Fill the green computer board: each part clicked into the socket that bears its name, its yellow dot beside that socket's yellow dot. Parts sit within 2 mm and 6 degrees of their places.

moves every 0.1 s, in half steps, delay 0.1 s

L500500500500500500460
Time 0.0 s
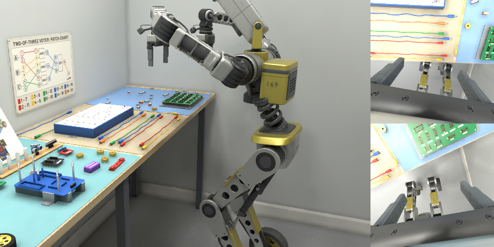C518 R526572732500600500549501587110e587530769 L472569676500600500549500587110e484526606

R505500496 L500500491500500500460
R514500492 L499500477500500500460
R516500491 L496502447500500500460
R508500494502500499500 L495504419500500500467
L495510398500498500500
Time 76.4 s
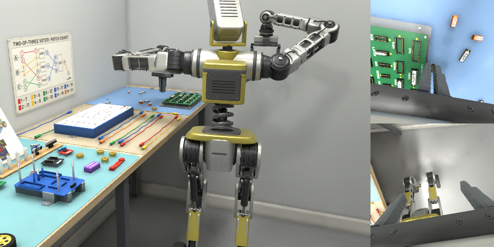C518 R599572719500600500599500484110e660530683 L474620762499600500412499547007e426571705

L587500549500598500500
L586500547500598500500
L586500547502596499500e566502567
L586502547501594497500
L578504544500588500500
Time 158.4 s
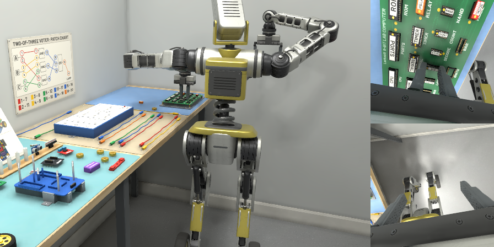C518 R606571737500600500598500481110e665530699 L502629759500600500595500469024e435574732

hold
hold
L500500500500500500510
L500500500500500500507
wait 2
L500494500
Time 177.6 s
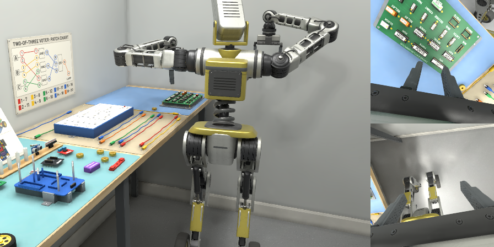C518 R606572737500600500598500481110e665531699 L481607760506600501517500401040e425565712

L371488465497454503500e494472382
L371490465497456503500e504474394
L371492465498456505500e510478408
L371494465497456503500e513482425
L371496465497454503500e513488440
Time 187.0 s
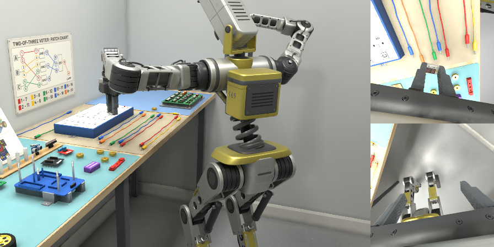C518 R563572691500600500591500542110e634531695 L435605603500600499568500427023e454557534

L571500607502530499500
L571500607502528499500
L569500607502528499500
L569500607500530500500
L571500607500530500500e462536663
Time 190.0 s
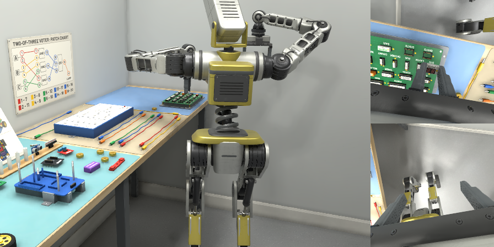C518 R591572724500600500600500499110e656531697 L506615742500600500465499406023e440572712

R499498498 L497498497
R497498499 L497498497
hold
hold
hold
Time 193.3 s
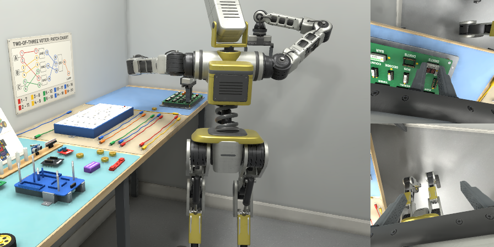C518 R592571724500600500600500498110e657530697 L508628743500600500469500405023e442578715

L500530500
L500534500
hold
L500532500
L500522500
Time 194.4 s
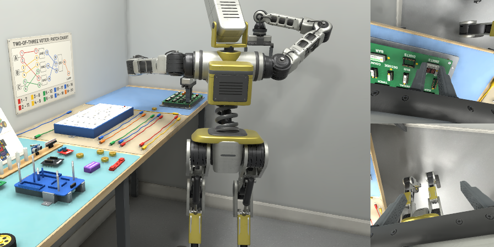C518 R592571725500600500600500498110e657531697 L508628743500600500469500405023e442578715

hold
L500500500
hold
hold
hold
L500500500500500500510
L500500500500500500507
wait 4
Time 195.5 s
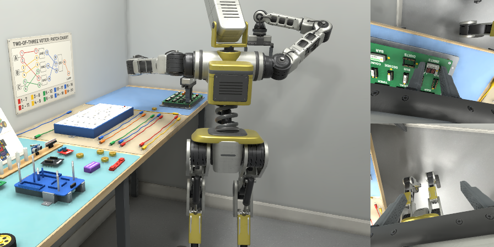C518 R592571725500600500600500498110e657530697 L508628743500600501469501405030e441578715

L500492500
L499474498500502500500
L488452492500514500497
L464432478499538498500
L437428462499560498500
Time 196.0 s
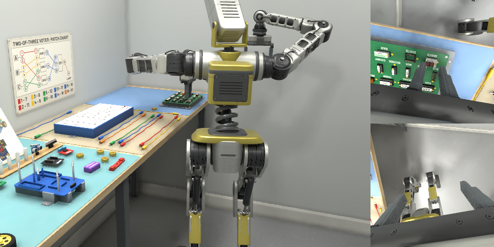C518 R592571725500600500600500498110e657530697 L506621742500600501461501408027e441576714

L411438447499572498500
L396454436497578499500
L390468432496580500500
L390476432496582500500
L387482431496582500500
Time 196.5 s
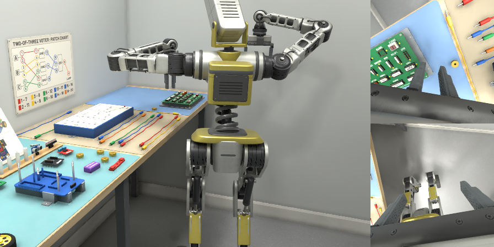C518 R592571725500600500600500498110e657530697 L480607727502600498412501453027e424568691

L385486432496582500500
L385488432496582502500
L387490431496580502500e506484358
L388494433496580502500e518494372
L389496435496578502500
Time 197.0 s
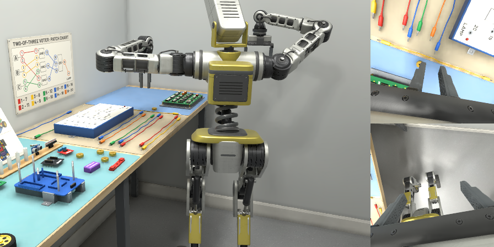C518 R592572725500600500600500498110e657530697 L450604709499600495403500525027e419562651

L389496435497578503500
L391496436499578503500
L397498440499574503500e540480426
L410500448497564503500e537464440
L433498462497546503500e526470465
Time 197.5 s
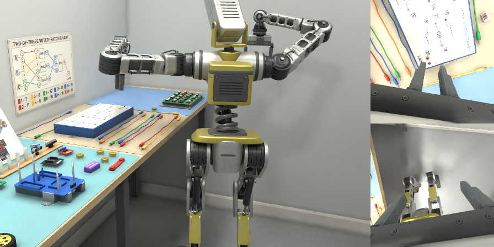C518 R592571725500600500600500498110e657530697 L421603692494600496441500580027e428560625

L459498476499528503500
L481500491
hold
hold
hold
hold
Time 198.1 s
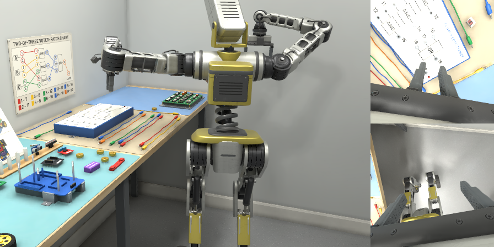C518 R592571725500600500600500498110e657531697 L414603688492600496456500590027e432557619

hold
L501500502
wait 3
B498500499
B494500497
B487500495
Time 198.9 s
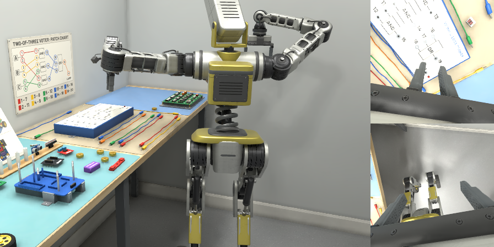C518 R592572724500600500600500498110e657531697 L414603688492600496456500590027e431557619

B480500492
B474500489
B468500486
B463501483
B457501481
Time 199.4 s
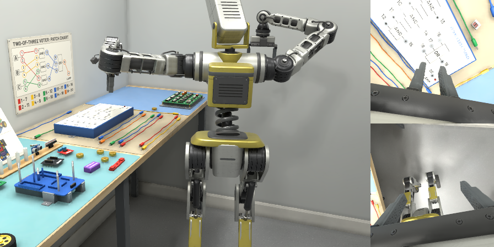C518 R594572712500600500600500494110e658531682 L415603681492600497459500591027e430557612

B452501479
L500500500 B447501477
B442501475
B438501474
B435502472
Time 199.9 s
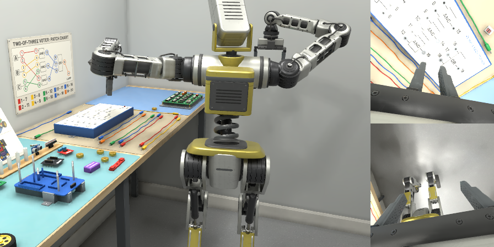C518 R598572681500600500599500486110e659531646 L417603665492600497466500594027e426557595

L500500500 B433502471
R500500500 B430502469
B428502469
B427502468
B426502468
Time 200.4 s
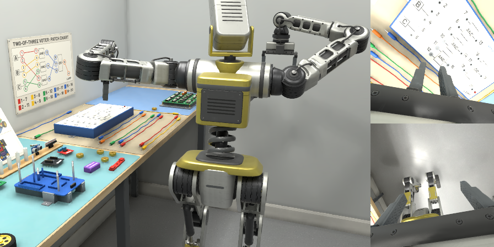C518 R598572638500600500597500475110e655531597 L417603643492600498477500597027e418557573

B426503468
B426503468
B427502468
B429502469
B432502470
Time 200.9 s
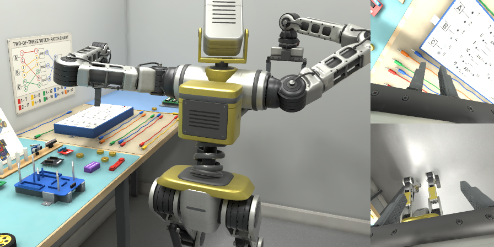C518 R593572593500600500593500464110e645531545 L414603619492600499489500599027e407557549

B434502471
B437501473
B440501475
B445501476
B449501478
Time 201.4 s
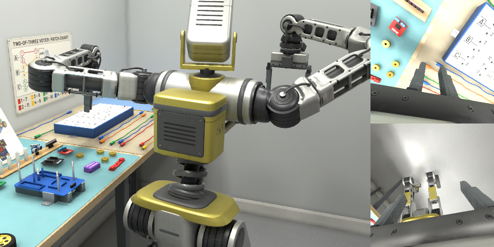C518 R585571553500600500589500454110e631531500 L409603598491600500499500600027e394557529

B454501480
B460501482
L500500500 B466501485
B471500488
B477500490
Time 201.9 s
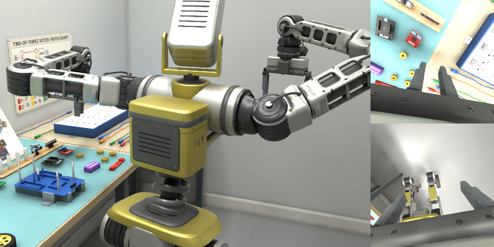C518 R577571529500600500586500448110e619531471 L405603586492600501506500600027e385557517

B484500493
B491500496
hold
hold
hold
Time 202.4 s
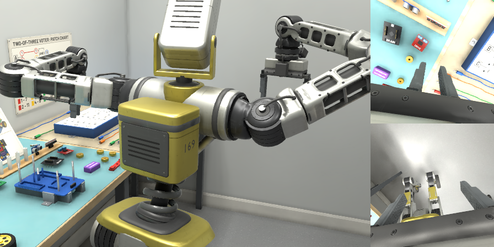C518 R573571519500600500584500446110e615531462 L403603581492600501509500600027e382557513

hold
hold
L486500502500494500500
L465500504500488500500
L433502505500476500500
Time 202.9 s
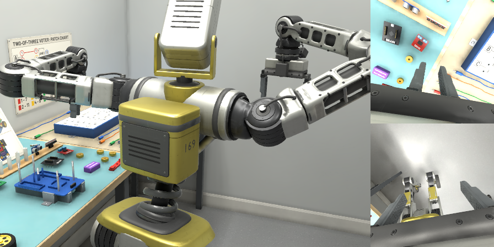C518 R574572519500600500584500446110e615531462 L402603581492600501507500600027e382557513

L406504509500466500500
L389508511500458500500e500500500
L386514513500456500500e499506512
L387524512500456500500e498506520
L396536511501458502500e498506525
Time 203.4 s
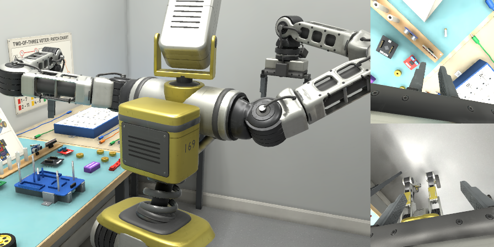C518 R574572519500600500584500446110e615531462 L377605583493600498476500597027e382556513

L425552509501466502500e498512520
L455568507501474502500e497518519
L480580504501486502500
L495582502
L501562502
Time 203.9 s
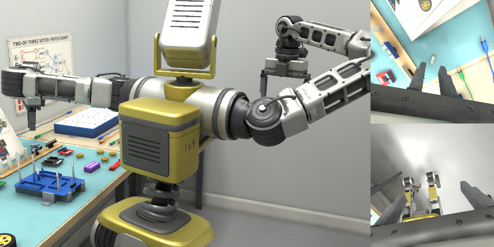C518 R574571519500600500584500446110e615530462 L360620585493600496450500587027e381560518

L500538500
L500518500
hold
hold
hold
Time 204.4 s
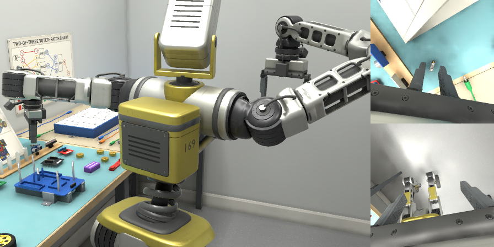C518 R574572519500600500584500446110e615531462 L360630586493600496450500587027e381561519

L501508502500500500492
L502518504500500500489
L502520504
L501516502
L500510500
L500506500
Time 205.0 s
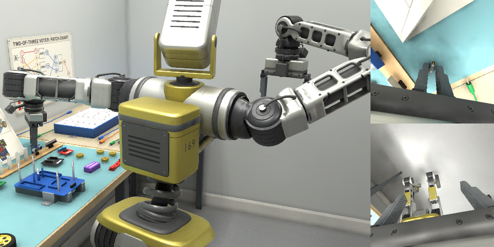C518 R574572519500600500584500446110e615531462 L360633586493600496450500587016e381562520

hold
hold
L500500500500500500484
hold
hold
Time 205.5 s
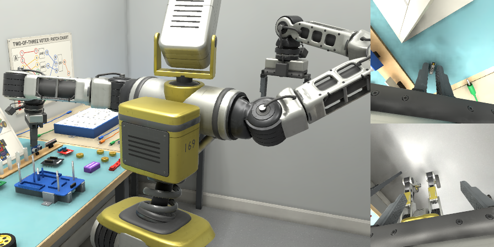C518 R574572519500600500584500446110e615531462 L360634586493600496450500587008e381562520

hold
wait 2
L500482500e499504498
L500460500
L500426500
L502402499
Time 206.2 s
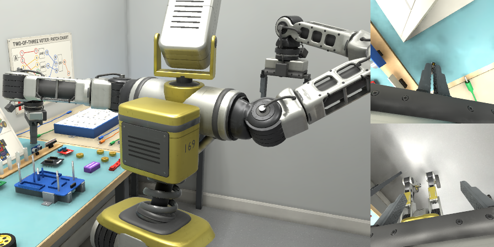C518 R574572519500600500584500446110e615531462 L360630586493600496450500587007e381562519

L509402500500504500500e501482493
L523418503499512498500
L559444509499526498500
L596466515498538501500
L617484519498544501500
